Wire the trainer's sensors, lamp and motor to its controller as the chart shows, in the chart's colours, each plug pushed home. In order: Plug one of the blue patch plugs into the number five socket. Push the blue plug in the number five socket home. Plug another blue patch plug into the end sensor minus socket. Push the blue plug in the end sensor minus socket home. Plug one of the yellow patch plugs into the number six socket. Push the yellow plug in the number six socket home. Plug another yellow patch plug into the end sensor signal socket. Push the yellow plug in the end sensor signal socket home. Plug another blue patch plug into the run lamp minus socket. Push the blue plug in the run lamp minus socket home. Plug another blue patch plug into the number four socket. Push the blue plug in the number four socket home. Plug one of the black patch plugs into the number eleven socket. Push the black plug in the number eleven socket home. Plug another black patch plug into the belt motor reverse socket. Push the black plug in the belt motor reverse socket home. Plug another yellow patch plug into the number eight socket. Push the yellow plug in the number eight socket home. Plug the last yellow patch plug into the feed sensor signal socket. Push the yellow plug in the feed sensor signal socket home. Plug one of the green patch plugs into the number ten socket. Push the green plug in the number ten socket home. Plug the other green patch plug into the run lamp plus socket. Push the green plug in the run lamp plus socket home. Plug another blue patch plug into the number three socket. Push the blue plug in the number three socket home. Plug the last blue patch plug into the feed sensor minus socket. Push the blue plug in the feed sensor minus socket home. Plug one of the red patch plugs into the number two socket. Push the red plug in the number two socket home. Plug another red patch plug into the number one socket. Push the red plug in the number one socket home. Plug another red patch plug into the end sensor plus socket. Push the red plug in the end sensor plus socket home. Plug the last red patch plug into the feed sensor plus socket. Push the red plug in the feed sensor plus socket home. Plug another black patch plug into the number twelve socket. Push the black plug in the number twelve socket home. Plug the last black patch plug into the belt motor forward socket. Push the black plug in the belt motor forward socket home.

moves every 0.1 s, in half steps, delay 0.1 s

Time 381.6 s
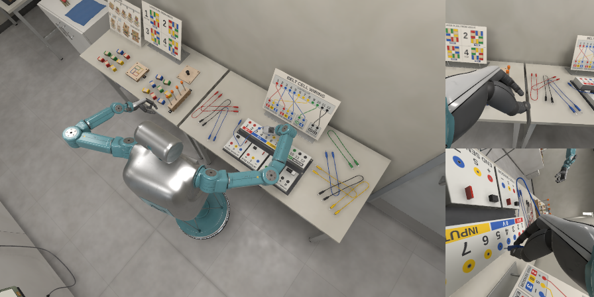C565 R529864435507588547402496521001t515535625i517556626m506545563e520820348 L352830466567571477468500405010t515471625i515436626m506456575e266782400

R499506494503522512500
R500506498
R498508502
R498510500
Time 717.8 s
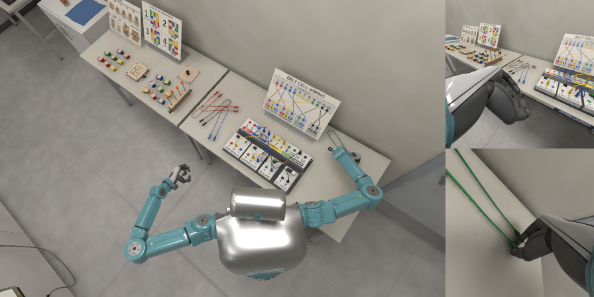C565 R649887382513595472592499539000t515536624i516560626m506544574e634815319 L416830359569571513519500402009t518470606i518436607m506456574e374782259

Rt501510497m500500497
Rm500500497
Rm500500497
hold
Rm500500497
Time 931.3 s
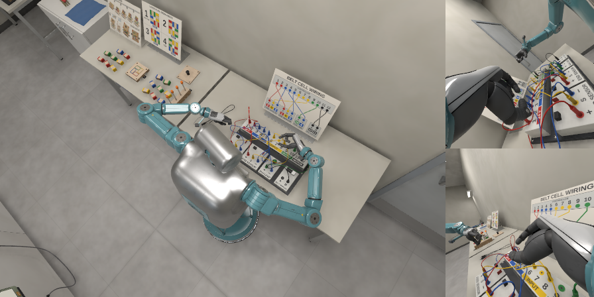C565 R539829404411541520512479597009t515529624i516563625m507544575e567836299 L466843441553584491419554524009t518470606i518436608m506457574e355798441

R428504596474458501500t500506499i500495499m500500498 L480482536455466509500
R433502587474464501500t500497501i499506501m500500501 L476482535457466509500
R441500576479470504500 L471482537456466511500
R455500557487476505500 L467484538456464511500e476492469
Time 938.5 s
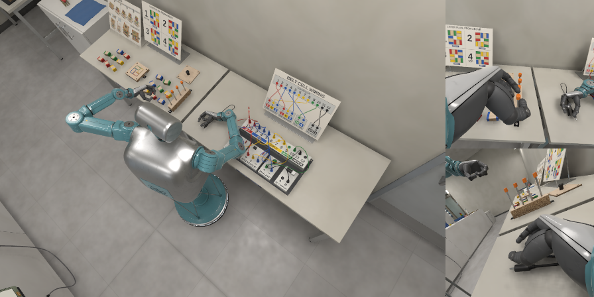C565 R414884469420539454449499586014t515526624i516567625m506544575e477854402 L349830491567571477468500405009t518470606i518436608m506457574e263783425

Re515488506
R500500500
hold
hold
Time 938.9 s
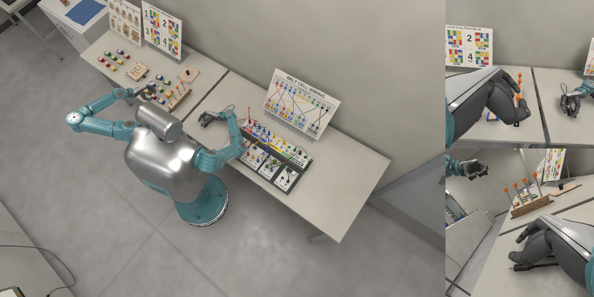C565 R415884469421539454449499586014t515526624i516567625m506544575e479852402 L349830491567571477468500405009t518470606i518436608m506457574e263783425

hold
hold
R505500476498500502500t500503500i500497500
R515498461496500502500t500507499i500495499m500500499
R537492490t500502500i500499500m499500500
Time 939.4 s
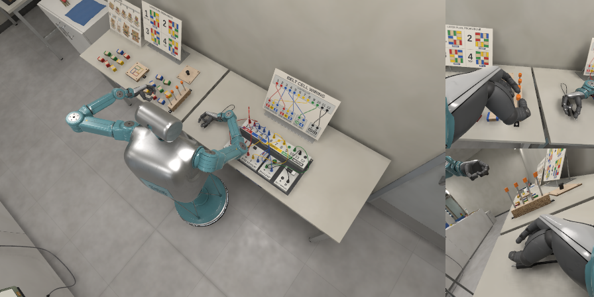C565 R416883465420538453449500586010t516529624i516564625m506544574e482853399 L349830491567571477468500405009t518470606i518436608m506457574e263783425

R558488535t500505499i500496499m500500499
R569490563500498502500t501512497i502488497m500500497
R563496560t500501500i500499500m501500500
R538496537t500507498i500494498m500500499
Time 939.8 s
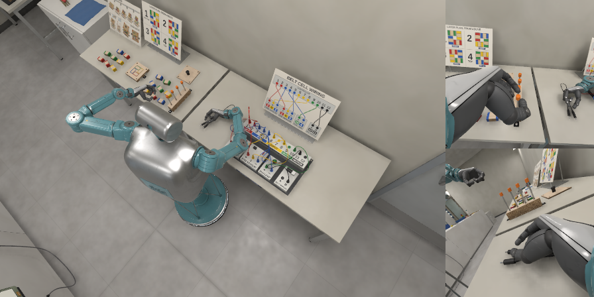C565 R427882473420537453449500586000t516537623i517557623m506544572e481849405 L349830491567571477468500405009t518470606i518436608m506457574e263783425

Rt499492502i498507502m500500502
R502500500500498498500
R500502500
hold
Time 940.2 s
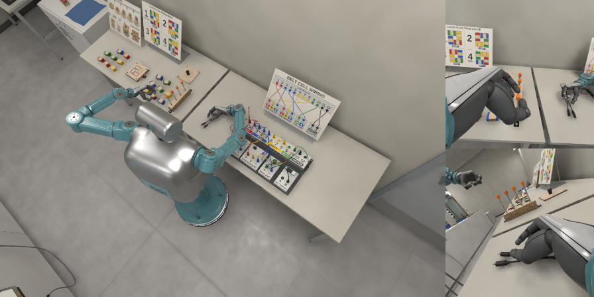C565 R430881476421537452448500585007t515531624i515563625m506544574e478845412 L349830491567571477468500405009t518470606i518436608m506457574e263783425

Rt500499500
Ri500501500
R483504492t500496500i500504500
R452510476500502500500i500504500
R428514461t500497500
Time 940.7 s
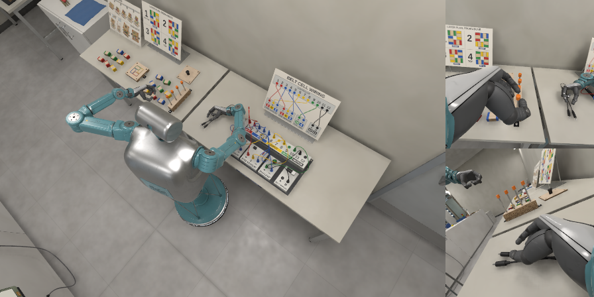C565 R428882475421538452448500585011t515528624i515565625m506544574e479848409 L349830491567571477468500405009t518470606i518436608m506457574e263783425

R418514458500504502500e502536452
R437516468e498526468
R468520484
R493520495500500500500
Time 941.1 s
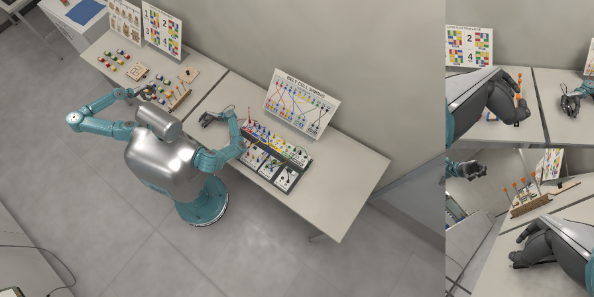C565 R415885468420537453450500586014t515526624i515567625m506544574e479853402 L349830491567571477468500405009t518470606i518436608m506457574e263783425

R498518496
R501512490
R504510482
R509510475
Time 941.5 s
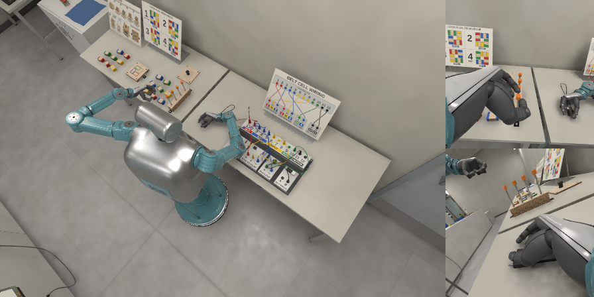C565 R414886468420538454450499586014t515526624i515567625m506544574e478853401 L349830491567571477468500405009t518470606i518436608m506457574e263783425

R502502504500500500500
hold
R499502506500500500500
hold
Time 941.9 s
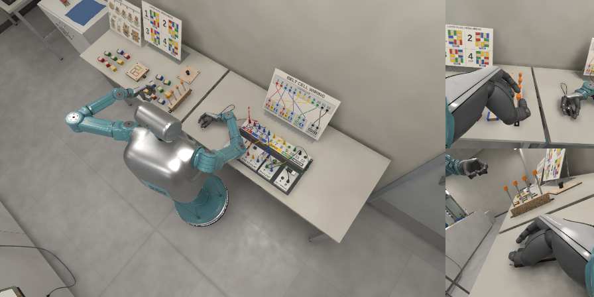C565 R414886467420539454450499586014t515526624i515567625m506544574e479853401 L349830491567570477468500405009t518470606i518436608m506457574e263783425

hold
R502504498 L502500502
Re512492501
hold
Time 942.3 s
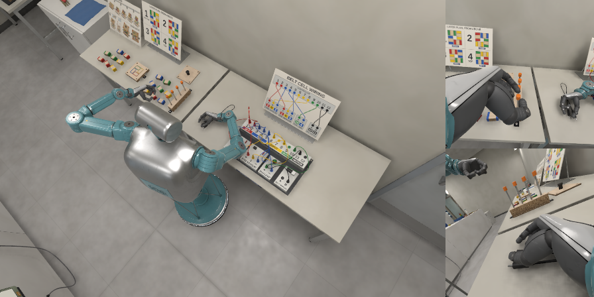C565 R415886468420539454450498586014t515526624i515567625m506544574e479853402 L349830491567571477468500405009t518470606i518436608m506457574e263784425

R502500498e514488504
hold
hold
hold
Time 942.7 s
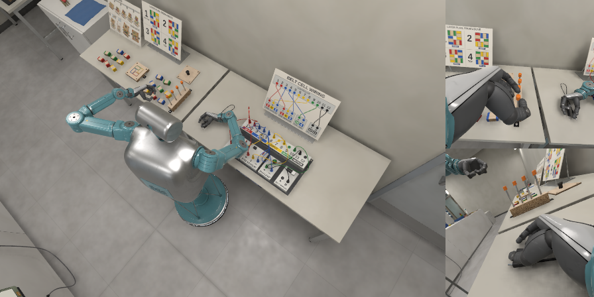C565 R415886468420539454450498586014t515526624i515567625m506544574e481851403 L349830491567571477468500405009t518470606i518436608m506457574e263784425

hold
R504490480498500500500t500504500i500497500
R514480467496500502500t501507499i501494499m500500499
R537480496t500502500i500499500m499500500
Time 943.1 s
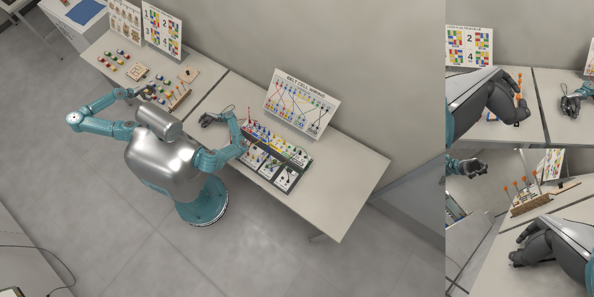C565 R415885466420538454450499586011t515528624i515565625m506544574e484851399 L349830492567571477468500405009t518470606i518436608m506457574e263784425

R558482537t500506499i500495499
R567488560500498500500t501513496i502488496m500500497
R563496560500496500500t500502500i500498500m501500500
R538498537500496500500t500494502i499505502m500500501
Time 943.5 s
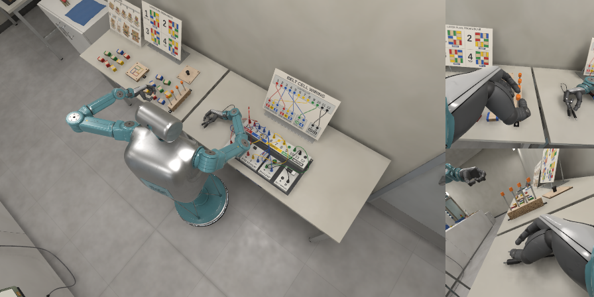C565 R425882471420537453450500586001t516535623i516559624m506544573e483847405 L349830491567571477468500405009t518470606i518436608m506457574e263784425

R513500512t499491502m500500502
hold
hold
hold
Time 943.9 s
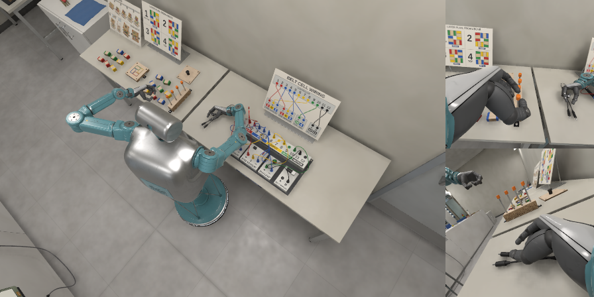C565 R430881476421537452448500585009t515530624i516563626m506544574e480844412 L349830491567571477468500405009t518470606i518436608m506457574e263784425

hold
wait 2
R481504488
R462508477500502500500
R457514473
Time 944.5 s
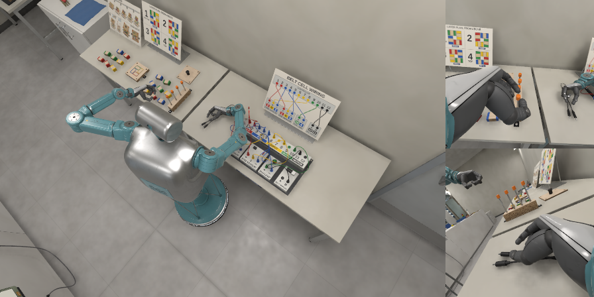C565 R428882474421538452448500585009t515530624i516563626m506544574e481846409 L349830491567571477468500405009t518470606i518436608m506457574e263784425

R463518475500502500500
R474524483e500512484
R485524490
R494520497
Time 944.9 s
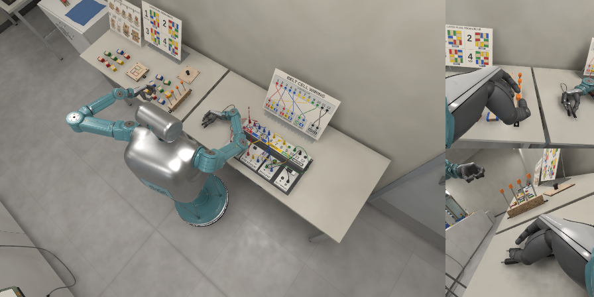C565 R421885470420538453449500586009t516530624i516563626m506544574e481849405 L349830491567571477468500405009t518470606i518436608m506457574e263784425

R498518498
Rt496498501
hold
hold
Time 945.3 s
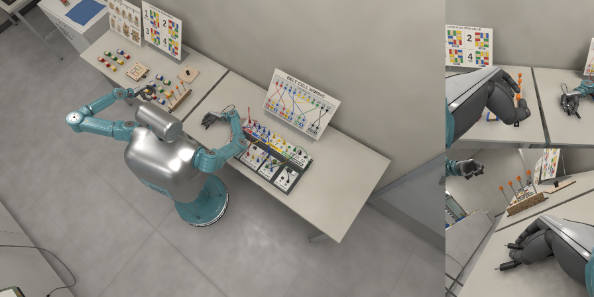C565 R420888470420538453449500586008t516530624i516563626m506544574e480850405 L349830491567571477468500405009t518470606i518436608m506457574e263784425

Rt499503500i500496500
Rt499505500i500494500
Ri500494500
Rt499505500i501493500
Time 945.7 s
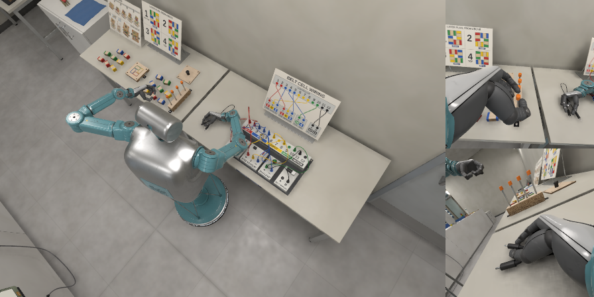C565 R420888470420538453449500586004t516533625i516560626m506544574e480850405 L349830491567571477468500405009t518470606i518436608m506457574e263784425

Rt499501500
Rt499506498i501492497m500500499
Rt500511497i502488496m500500497
Rt500514496i502486495
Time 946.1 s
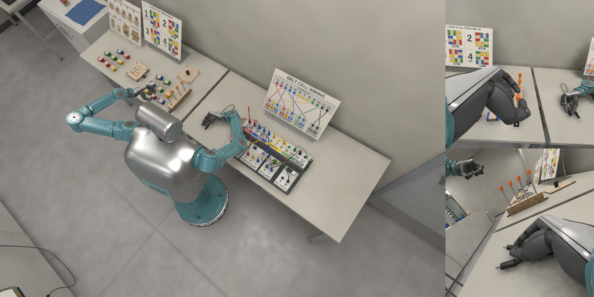C565 R420888470420538453449500586001t516534625i516557626m506544574e480850405 L349830491567571477468500405009t518470606i518436608m506457574e263784425

Rm500500497
Rm500500497
Rm500500497
hold
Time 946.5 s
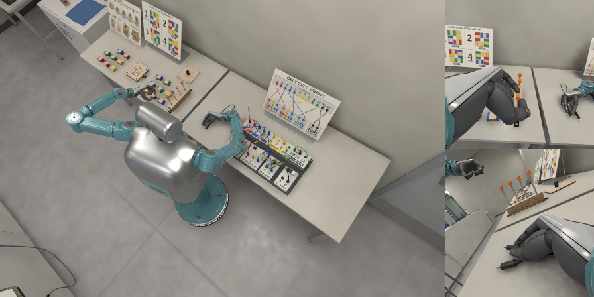C565 R420888470420538453449500586001t516534625i516556626m506544570e480850405 L349830491567571477468500405009t518470606i518436608m506457574e263784425

Rm500500497
hold
hold
Rm500500497
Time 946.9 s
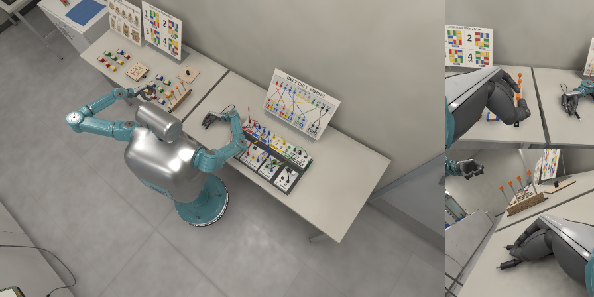C565 R420888470420538453449500586001t516535625i516556626m506544567e480850405 L349830491567571477468500405009t518470606i518436608m506457574e263784425

Rt500514496i502486495
R500488500t500517495i503483494m500500497
R500468500t500517494m500501498
R502440502500500498500t501514496i503485495
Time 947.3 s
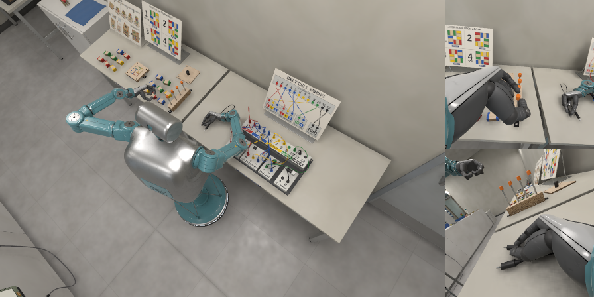C565 R420888470420538453449500586000t516535625i516556626m506544564e480850405 L349830491567571477468500405009t518470606i518436608m506457574e263784425

R502422502502500496500t501511497i502489496
R504408502505498493500t501509497i501490496
R504400502505498493500t501511497i501488496e544460501
R504398502505500491500t501513496i501487495e544452505
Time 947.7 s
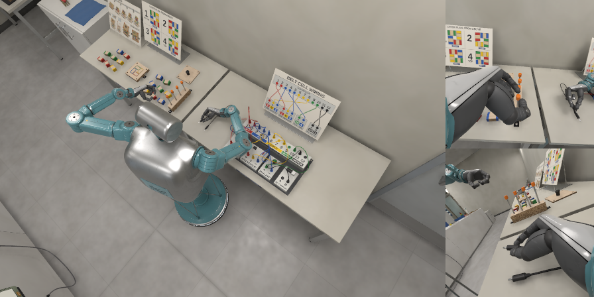C565 R421870470422542453448500586001t515535625i517557626m506545563e490843404 L349830491567571477468500405009t518470606i518436608m506457574e263784425

R504398502505500489500t502514496i502486495e539450509
R504396502507502489500t502516495i502484494e535448510
R505396505508502487500t503517494i503483494
R505396505508504485500
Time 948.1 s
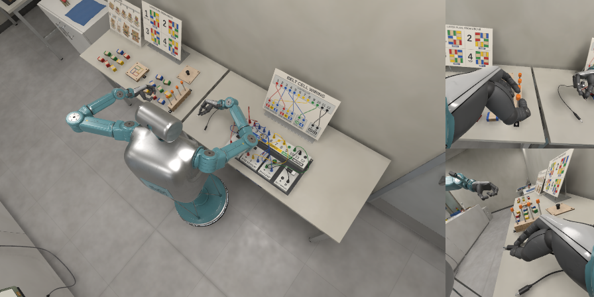C565 R422848471426551456449500586001t515535625i516556626m506545563e498832406 L349830491567571477468500405009t518470606i518436608m506457574e263783425

R505396505508508485500
R505396505508512485500
R505396505508514485500
R505396505510518485500
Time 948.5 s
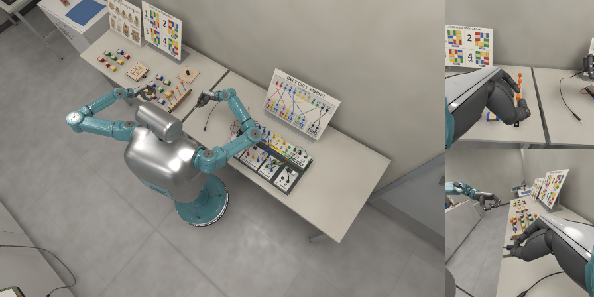C565 R423829472429560463454501589001t516535625i517557627m506545563e502822408 L349830491567571477468500405009t518470606i518436608m506457574e263783425

R508396503512520487500e522424503
R508398503511524489500
R508398501511526491500t502516495
R506398499511528495500t502512496i501486495
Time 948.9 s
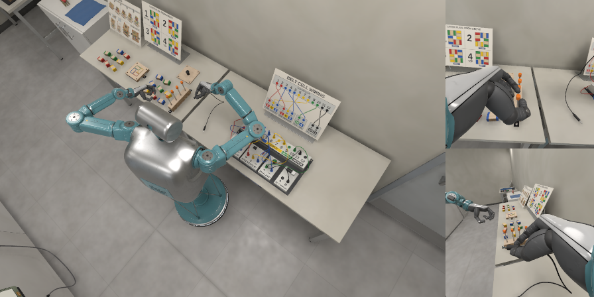C565 R425805474431570481470497595001t516535625i517557627m506545563e507803409 L349830491567571477468500405009t518470606i518436608m506457574e263784425

R508398499512530499500t502513496
R508398497511532505500t502510497i501489496
R509400495511532509500
R509400495510532513500t501509498i502490497
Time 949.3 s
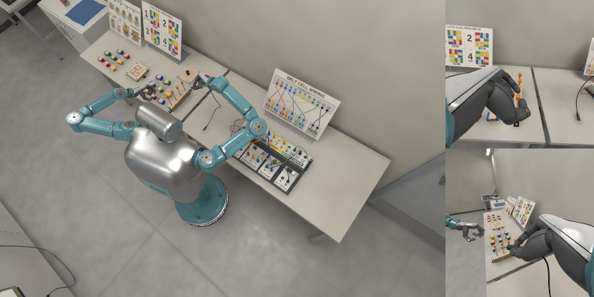C565 R426784474429570502492489599001t517535625i516557626m506545563e509791406 L349830491567571477468500405009t518470606i518436608m506457574e263784425

R509402495510530515500m500500501e504446482
R509402493508528519500t501510497e500448486
R511402491507528523500
R511402493507526525500i501489496
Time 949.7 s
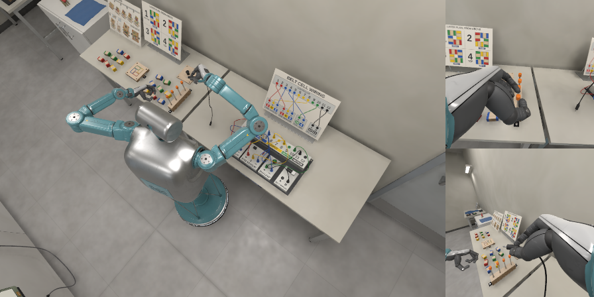C565 R428762473424561523515483597001t517535625i516557627m506545564e509781403 L349830491567571477468500405009t518470606i518436608m506457574e263784425

R511402495507524527500t501512497i502487496
R508402497507522529500t501510497i502489496
R508404497505520529500t501512496i502488496m500500499
R508404499505518529500t501513496i502486495
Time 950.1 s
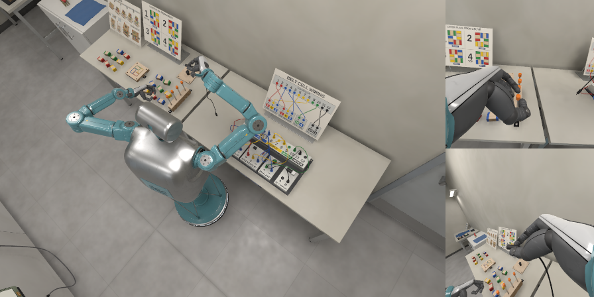C565 R430741473418543539535484592001t517534625i517556626m506545564e507773403 L349830491567571477468500405009t518470606i518436608m506457574e263784425

R508404499503518529500t501515495i502485494e480452498
R506404501502516530500t501516495i502484494
R506402501503514529500t501517494i502483493
R506410503503512527500
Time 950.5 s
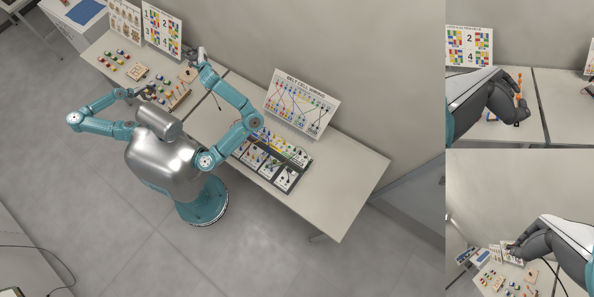C565 R432722473417527548547491588001t517535625i516556626m506545563e503765403 L349830491567571477468500405009t518470606i518436608m506457574e263784425

R506420503503510523500i503483494 L500500500
R504436500502508518500
R502450500502506514500
R500470500501504510500t501516495i503483494
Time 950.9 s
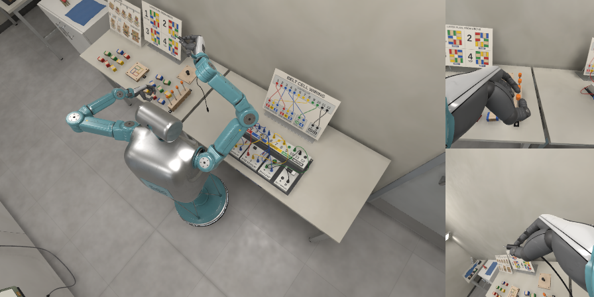C565 R433705474417513554554499584001t517535625i516557626m506545563e497758404 L349830491567571477468500405009t518470606i518436608m506457574e263784425

Rt500511497i502488496
Rt500508498i501491497
Rm500500501
hold
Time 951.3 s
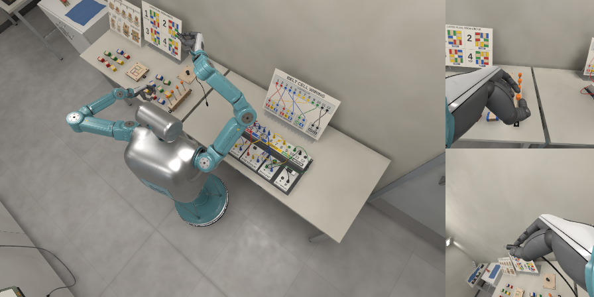C565 R433701474417509555556501583001t517534625i516556626m506545563e495756405 L349830491567571477468500405009t518470606i518436608m506457574e263784425

Rt501510497
hold
hold
hold
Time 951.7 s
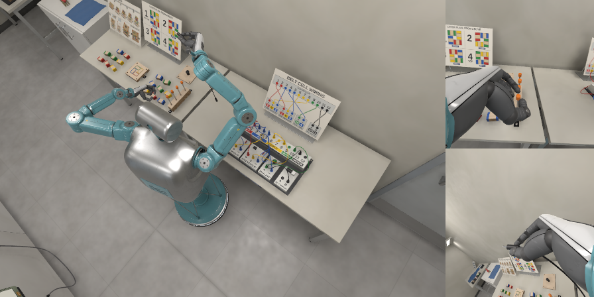C565 R433701474417509556556501583001t517535625i516557626m507545564e495756405 L349830491567571477468500405009t518470606i518436608m506457574e263784425

hold
hold
hold
hold
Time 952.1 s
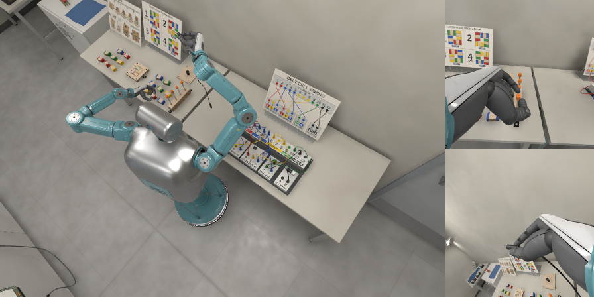C565 R433701474417509556556501583001t517535625i516557626m507545564e496756405 L349830491567571477468500405009t518470606i518436608m506457574e263784425

B499498500
B497494501
B494488503
B491482505
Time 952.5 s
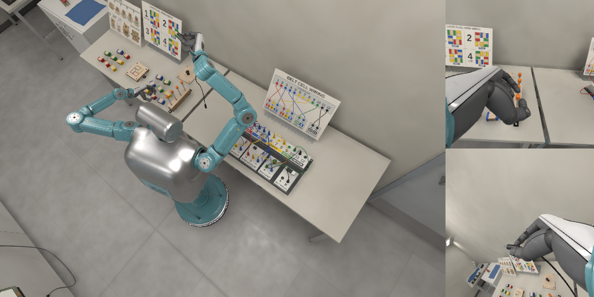C565 R433701474417509555556501583001t517535625i516557626m507545564e496756404 L350830491567571477468500405009t518470606i518436608m506457574e264784424

B489476506
B487471506
Rt500509498i502490497m500500501 B484466507
B482461509
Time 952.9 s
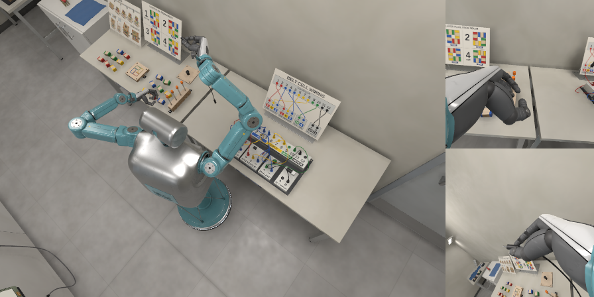C565 R440701465416509554554501584001t517535625i516557626m507545564e506756395 L356830480568571479470500405009t518470606i518436608m506457574e273784410

B480457510
B478453511
B476449512
B474446513
